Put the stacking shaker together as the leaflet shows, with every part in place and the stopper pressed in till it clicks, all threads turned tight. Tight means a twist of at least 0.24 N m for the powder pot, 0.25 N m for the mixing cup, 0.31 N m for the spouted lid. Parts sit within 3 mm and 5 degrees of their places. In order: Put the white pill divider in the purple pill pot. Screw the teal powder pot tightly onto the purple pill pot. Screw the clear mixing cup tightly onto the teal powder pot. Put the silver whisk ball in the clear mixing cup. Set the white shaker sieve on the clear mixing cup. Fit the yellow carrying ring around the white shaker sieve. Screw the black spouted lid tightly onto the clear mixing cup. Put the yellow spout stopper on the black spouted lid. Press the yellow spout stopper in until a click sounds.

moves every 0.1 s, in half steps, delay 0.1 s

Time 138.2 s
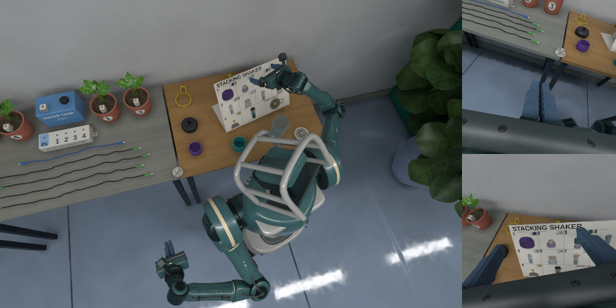C567 R535742445448558563576499564110e617763414 L445792272467555577592500539004e533788234

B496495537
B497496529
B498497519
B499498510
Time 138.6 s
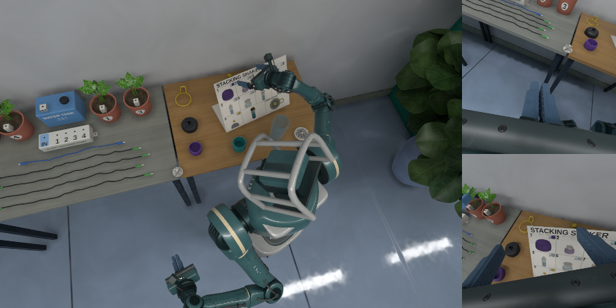C567 R522742442441558556568499573110e607763421 L452792260459555573587500550004e544788233

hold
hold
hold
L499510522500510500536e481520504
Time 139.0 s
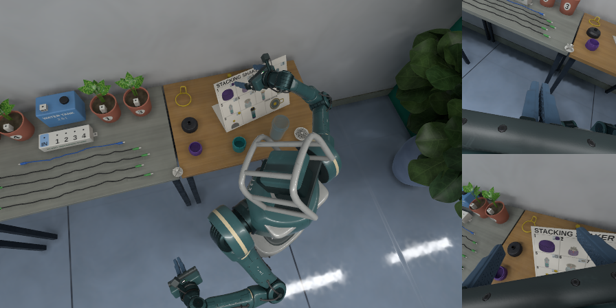C567 R520742442440558555567499574110e606763422 L453792258457555572586500551004e546788233

L495522547499520498500e461540509
L488534574497530499500e447544501
L485540594497538499500e438536492
L486544603496540498500e428534488
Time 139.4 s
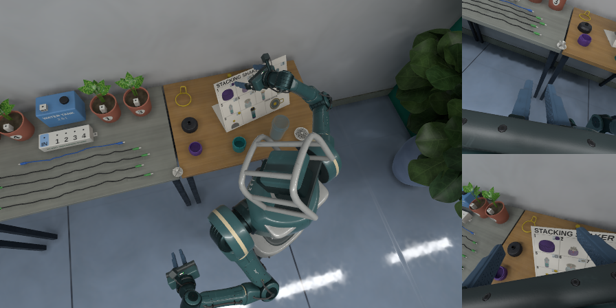C567 R520742442440558555567499574110e606763422 L452796268468555577592500539025e539795234

L483544607496538498500e420530486
L481542606496534500500e416524482
L481542606496532500500e410524492
L479540607495528499500e406530509
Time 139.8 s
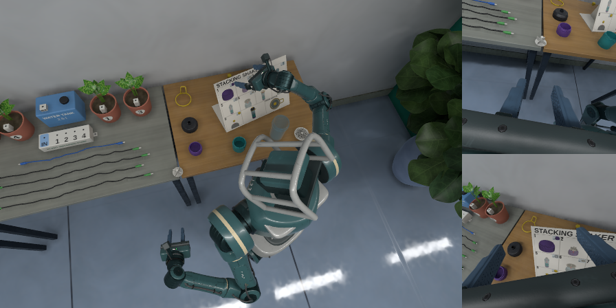C567 R520742442440558555567499574110e606763422 L449806291491558581599500511040e522801231

L479538607495522499500e406530525
L479538607493518500500e409530534
L477538608494516501500
L478540610494514501500
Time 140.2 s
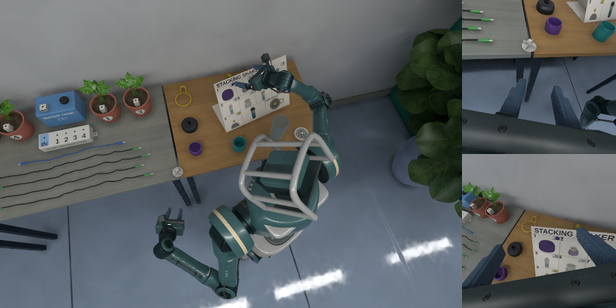C567 R520742442440558555567499574110e606763422 L445814315507562579600500492040e501808235

L480540609493512500500
L480538609493510500500
L480538609494510501500
L480538609494508501500e445514589
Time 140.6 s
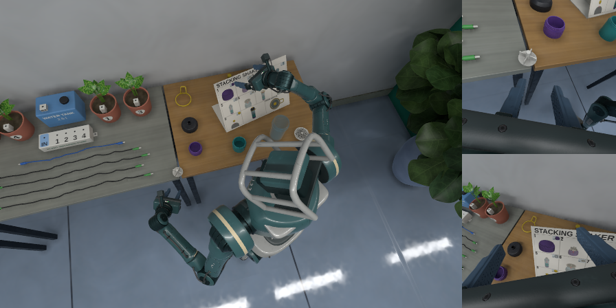C567 R520742442440558555567499574110e606763422 L441822335513565574598500482040e484812248

L481536603494508501500e455508591
L486530584494506501500
L490522563496504500500
L496512533
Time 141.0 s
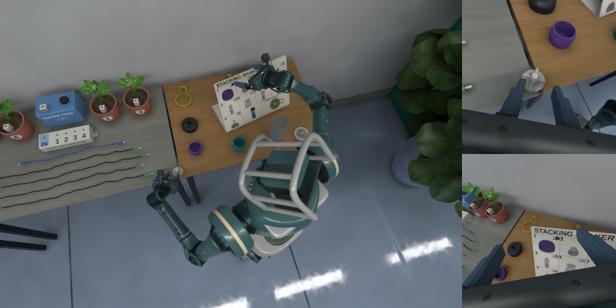C567 R520742442440558555567499574110e606763422 L437830359518570569597500475040e474814266

L499502510
hold
hold
L502516508
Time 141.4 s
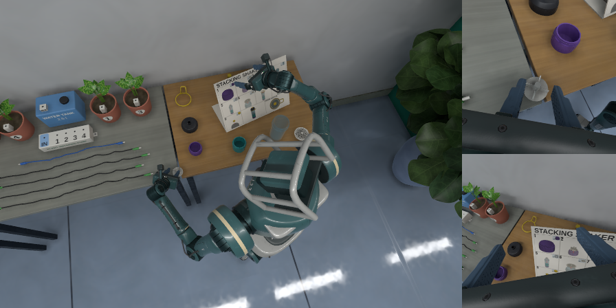C567 R520742442440558555567499574110e606763422 L437831363518571568597500474040e472814269

L506532518
L510542525
L508542526
L505534520
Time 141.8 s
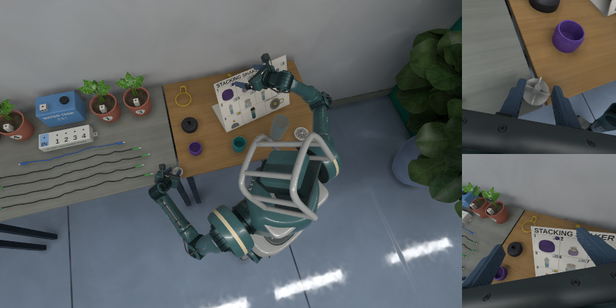C567 R520742442440558555567499574110e606763422 L438837367518571568597500474040e474815271

L504520514
L501508506
hold
hold
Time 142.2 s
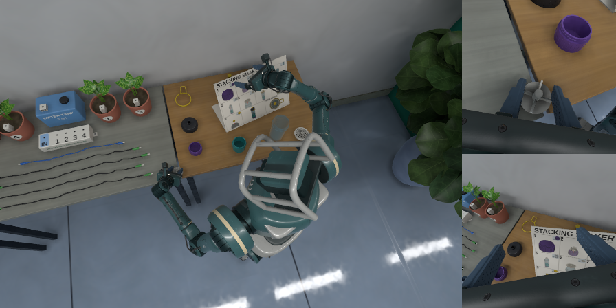C567 R520742442440558555567499574110e606763422 L439842370518571568597500474040e475815274

hold
L500500500500500500467
hold
hold
hold
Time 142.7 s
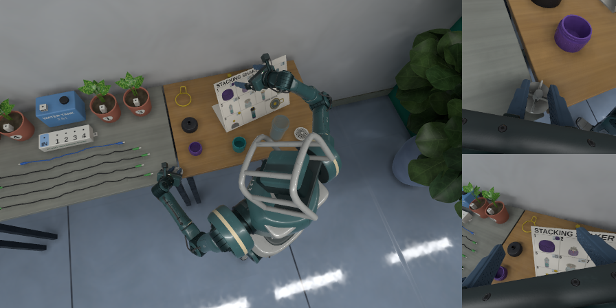C567 R520742442440558555567499574110e606763422 L439842370518571568597500474028e475815274

hold
hold
hold
L500490500
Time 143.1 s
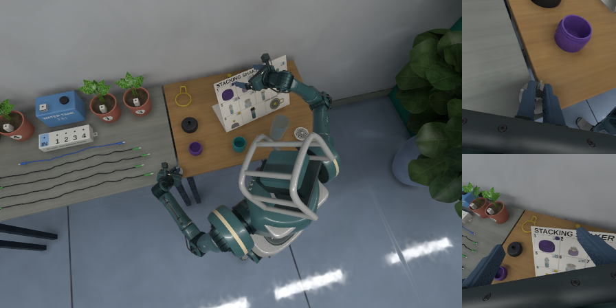C567 R520742442440558555567499574110e606763422 L439842370518571568597500474012e475815274

L504480502
L515466519500504500500
L533456537500510500500
L551446560500516500500
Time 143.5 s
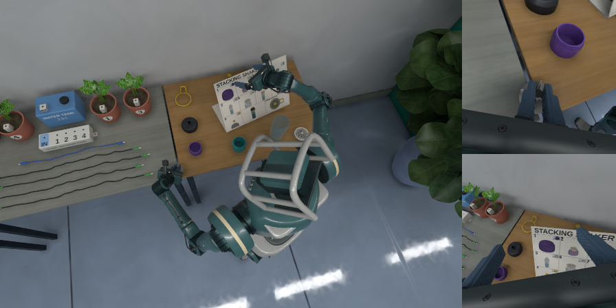C567 R520742442440558555567499574110e606763422 L441837373520571568596500472012e474815275

L565444576499520498500
L568456585499514498500
L566478586
L556500569502498499500
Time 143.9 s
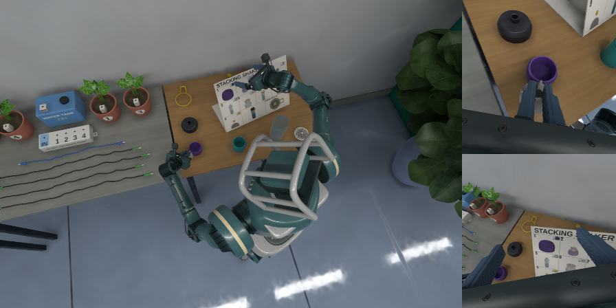C567 R520742442440558555567499574110e606763422 L453827387527571565593500462012e472813288

L540514546502494499500
L520512523
hold
L501500502
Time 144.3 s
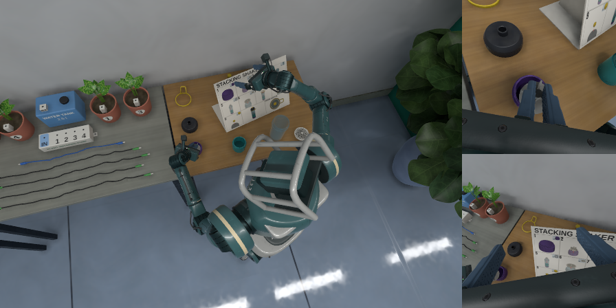C567 R520742442440558555567499574110e606763422 L462828398526570566593500464012e477814296

L500500500
L498500501
L498502508
L496502516498500501500
L498506520
L497512515
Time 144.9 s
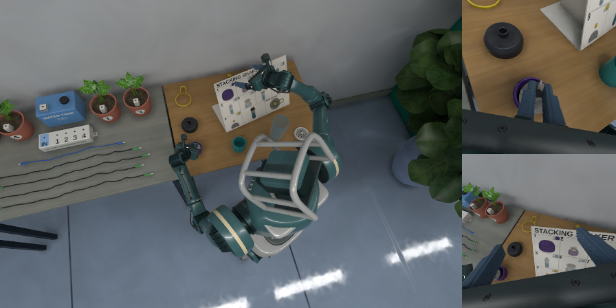C567 R520742442440558555567499574110e606763422 L461828400526571566593500464012e477813298

L498516508
L498518504
L500520500
L500522500
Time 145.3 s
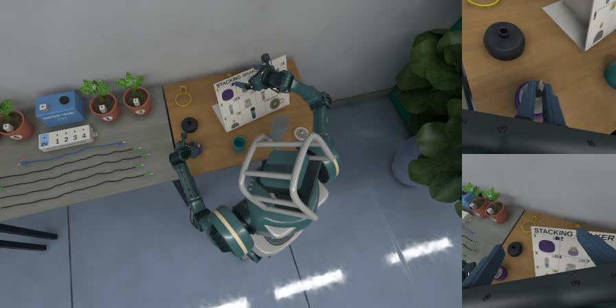C567 R520742442440558555567499574110e606763422 L461831402525571566593500464012e477812299

L500528500
L500534500
L500530500
L500522500
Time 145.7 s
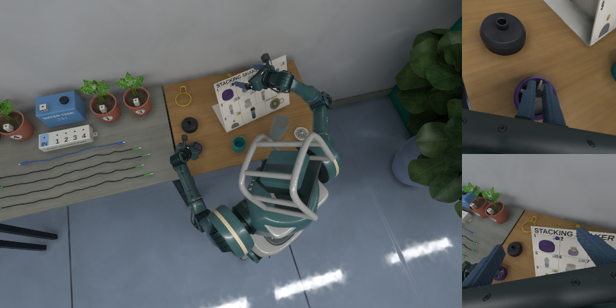C567 R520742442440558555567499574110e606763422 L461837402525571566593500464012e478813298

L500514500
L500510500
hold
hold
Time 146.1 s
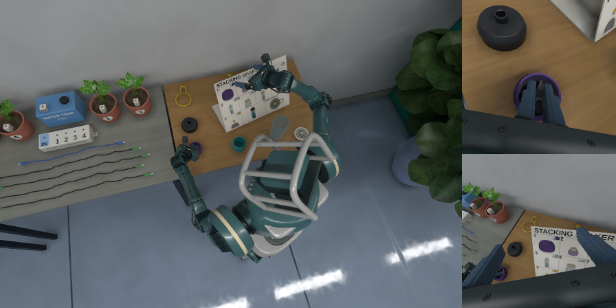C567 R520742442440558555567499574110e606763422 L461841402525571566593500464012e479813298

hold
L501504497500500500510
L501504497500500500508
hold
hold
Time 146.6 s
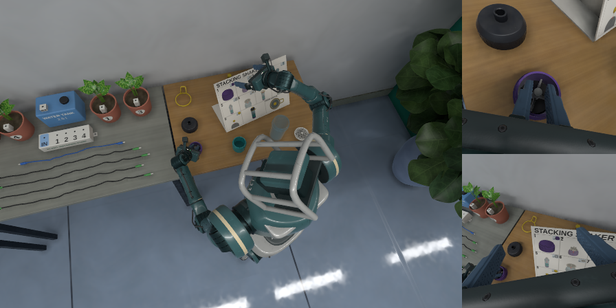C567 R520742442440558555567499574110e606763422 L461841402525571566593500464020e479814297

L498484501
L498460501
L500456500
L500476500
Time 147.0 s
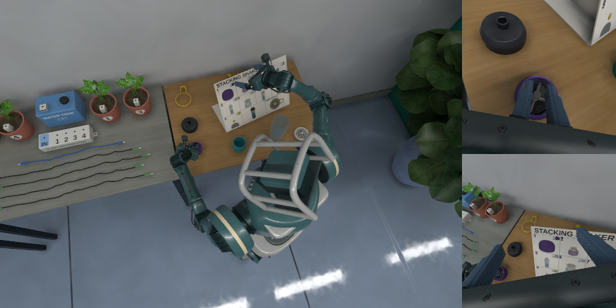C567 R520742442440558555567499574110e606763422 L461836402525571566593500464020e479813298

hold
hold
hold
R497520488494490494496 L497496483510494497540e505510472
R494544473490480487500 L490494462521490492540
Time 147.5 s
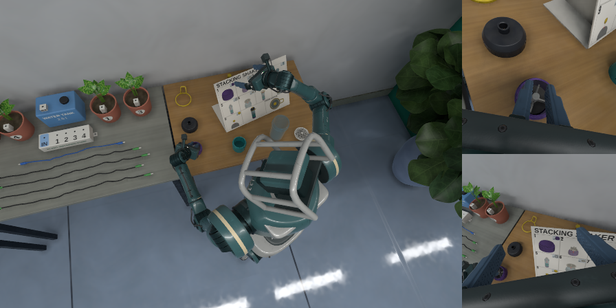C567 R520742442440558555567499574110e606763422 L461834402525571566593500464020e478813299

R489570458485468479500 L484506440537488488540
R487588445483456471500 L480518430545488486540
R486600441483450466500 L482526441540490489540
R490606439483448463500 L488524463530494492540
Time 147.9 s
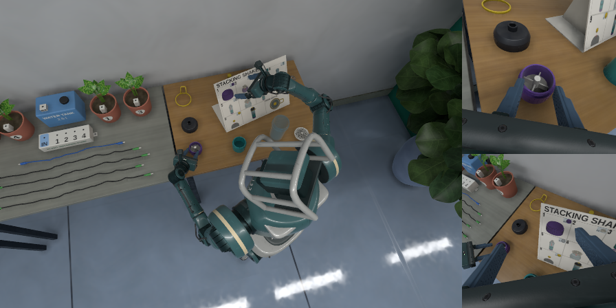C567 R518756433439572534548499588106e607766420 L458835391525551582596500471049e485818282

R492610442489446460500 L494516485517496497540
R496612445493442460500 L498506497506498499533
R499610447499438462500
R502608452502432464500
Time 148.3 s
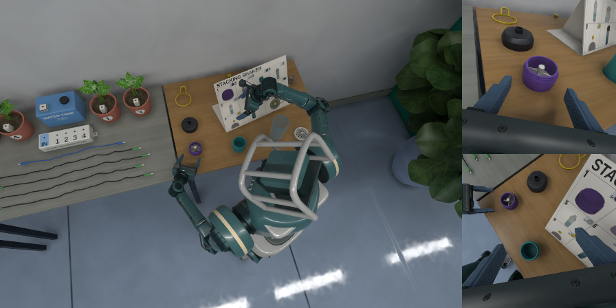C567 R516780421455589505509499600106e604771419 L457839386524537590597500474085e490819276

R506602462507426468500
R507598468510420473500
R509594472512416477500
R509590476514414480500
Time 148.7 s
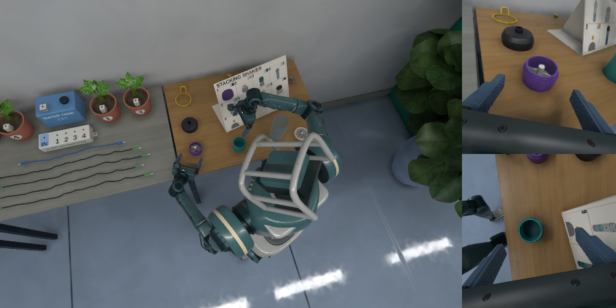C567 R517803412480598491455499589106e598775418 L457839386524537590597500474100e490819276

R510586481517414486500
R509582483517414490500e488520491
R508564486515430494500
R506546490511450496500
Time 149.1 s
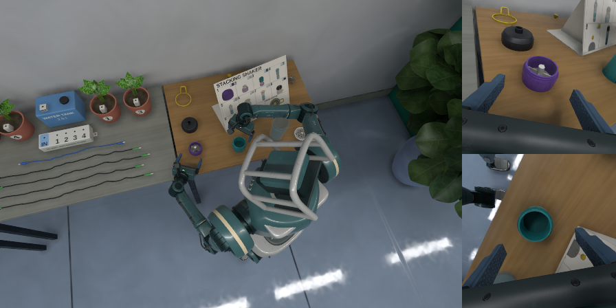C567 R519822407497600495410500544106e594779417 L457839386524537590597500474100e490819276

R502524496506472499500
hold
hold
hold
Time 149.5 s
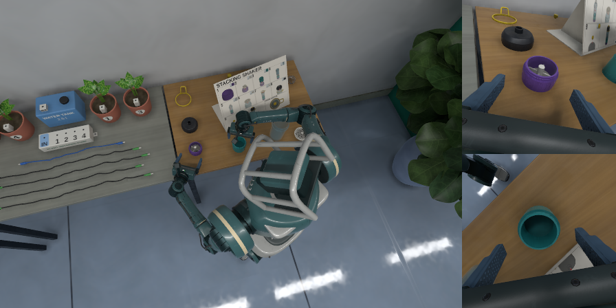C567 R520828406500600500402500521106e594780416 L457839386524537590597500474100e490819276

hold
R498516497 L505508513500500500492
R497532495 L510516529
R497544495 L513522543
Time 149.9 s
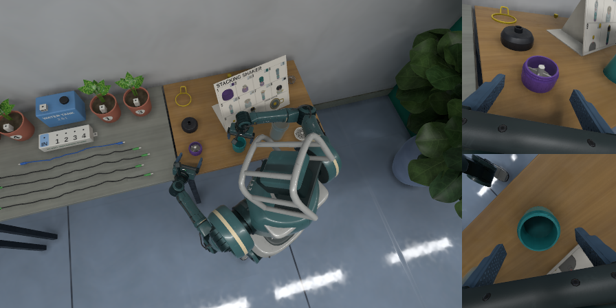C567 R520830405500600500402500521106e594781416 L457840388524537590597500474096e490819277

R498548497 L516526551
R498538497 L517522553
R500522500502500499500 L514516548
L510512533
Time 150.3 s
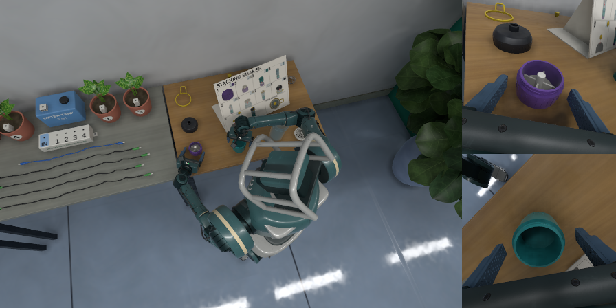C567 R519838405500600500402500521106e593784414 L460844397524537590597500474092e490819286

R500502500 L507508519
L502502508
hold
hold
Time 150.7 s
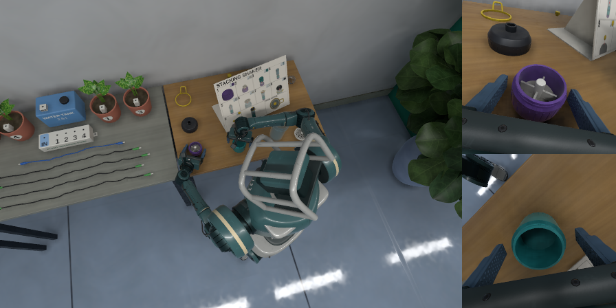C567 R519839405500600500402500521106e593784414 L462846402524538590597500474092e490818290

R500500500500500500460 L500500500500500500470
hold
hold
hold
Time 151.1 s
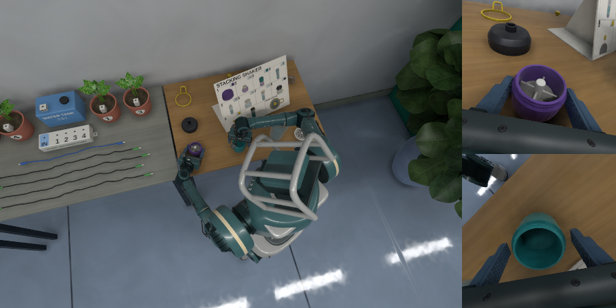C567 R519839405500600500402500521088e593784414 L462846402524538590597500474073e490818290

hold
hold
R500498500
R500490500
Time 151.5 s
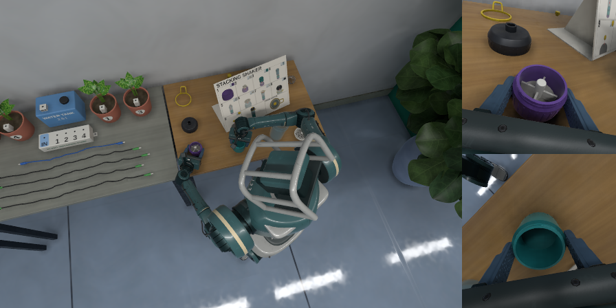C567 R519839405500600500402500521074e593784414 L462846402524538590597500474071e490818290

R496482500500498500500
R476472502500486500500
R452466505500470500500
R424460509500450500500
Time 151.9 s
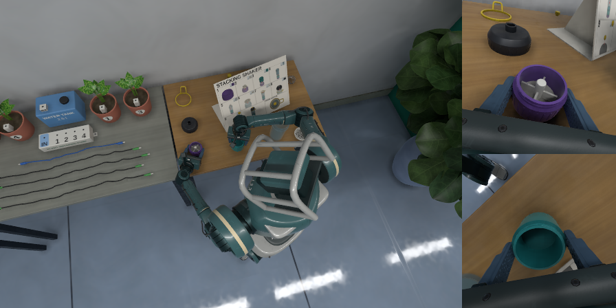C567 R516835405500600500401500514074e591783415 L462846402524538590597500474071e490818290

R402456511500436500500
R393454511501428502500
R389454509501424502500
R388460502500420500500
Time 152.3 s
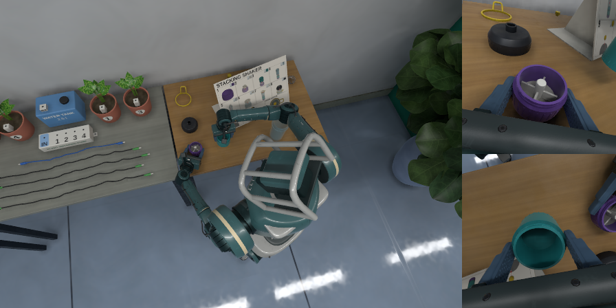C567 R495826408500600500406500466074e572776416 L462846402524538590597500474071e490818290

R387472496500418500500
R388494491501422502500
R393512486501428502500
R413520486501444502500
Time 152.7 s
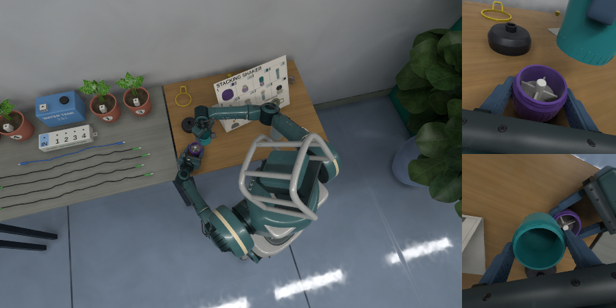C567 R471822407500600499441500420074e548767409 L462846402524538590597500474071e490818290

R438518489501460502500
R470512496501480502500
R491504501501494502500
hold
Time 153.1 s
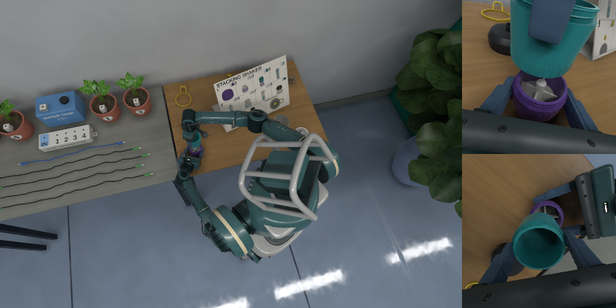C567 R460825405500600500462500407074e534764398 L462846402524538590597500474071e490818290

hold
R504502486
R506504474
R507512473
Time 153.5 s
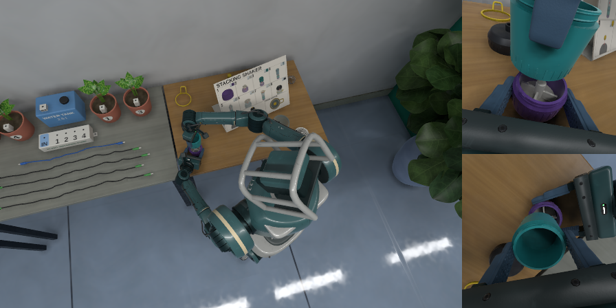C567 R460825403500600500462500407074e534764398 L462846402524538590597500474071e490818290

R504518479
R502522487
R500520496
R500518500
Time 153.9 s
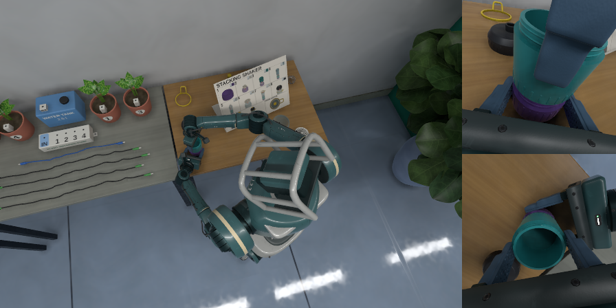C567 R461829399500600500462500407074e535766398 L462846402524538590597500474071e490818290

R500514500500504500500
R500508500500522500500e498514492
R500504500500546500500e500512493
R500504500500576500500
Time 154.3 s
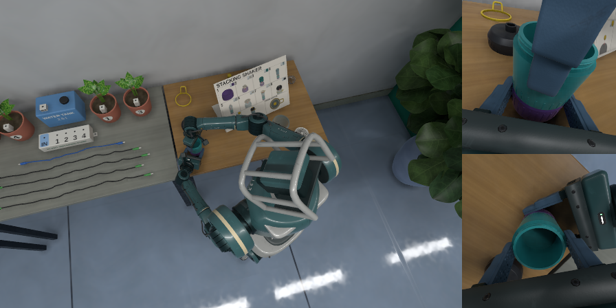C567 R461831399500600500456500410074e535768397 L462846402524538590597500474071e490818290

R501504502500598500500
R501504502500606500500
R501504502500608500500
R501504502500608500500
